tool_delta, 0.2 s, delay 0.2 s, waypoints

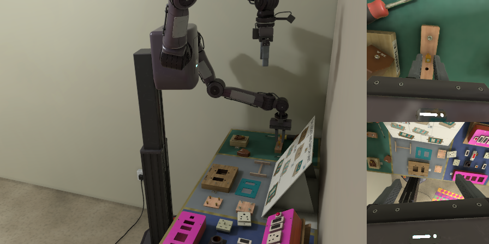R 287 268 1213, 0 100 0, -15 0 -99, 110. L 490 816 1633, 0 100 0, -93 0 38, 22. Base. Camera 870, -2 38 92, 100 6 0

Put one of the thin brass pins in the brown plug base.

R500500501500500500500 L500500500500500500484 B500500500
